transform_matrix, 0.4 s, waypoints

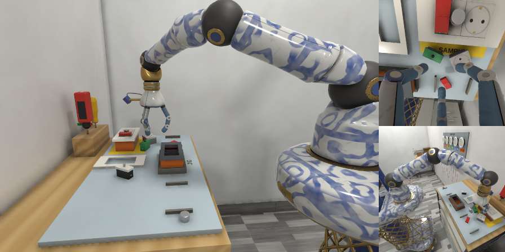R 543 -337 84, 0 1 -100, -44 -90 -1, 62, tips 0 -39 146, 34 19 146, -34 20 147. Base. Camera 495 409 302, -12 -96 -27, -99 12 1
matrix: 0.900 -0.436 0.003 0.543 -0.436 -0.900 0.014 -0.337 -0.004 -0.014 -1.000 0.084; gripper: 0.062; thumb: 0.000 -0.039 0.146; index: 0.034 0.019 0.146; middle: -0.034 0.020 0.147
base: 0.000 0.000 0.000

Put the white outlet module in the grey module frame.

matrix: 0.864 -0.503 0.005 0.562 -0.503 -0.864 0.001 -0.386 0.004 -0.003 -1.000 0.073; gripper: 0.063
